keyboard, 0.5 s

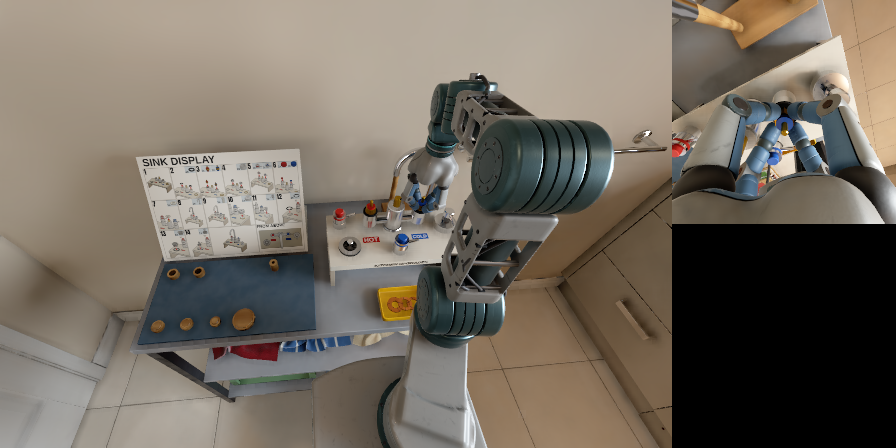R 220 529 516, 0 100 0, 40 0 -92, 18, tips 0 -18 156, 19 0 157, 0 19 157, -19 0 157. Base. Head -5 50. Camera 723, 0 77 64, 100 0 0

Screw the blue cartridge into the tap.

> q2 x6 thumb 0 -22 13 index 35 0 23 middle 0 37 24 ring -34 -1 23
